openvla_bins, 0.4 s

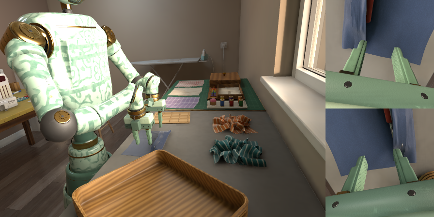R -78 135 868, 15 90 40, 95 -3 -31, 44. L -36 80 1026, 10 97 21, -96 3 29, 43. Base. Camera 454, -8 -94 -33

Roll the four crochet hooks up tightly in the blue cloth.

149 116 142 145 124 130 122 138 123 120 113 126 140 122 128 128 128
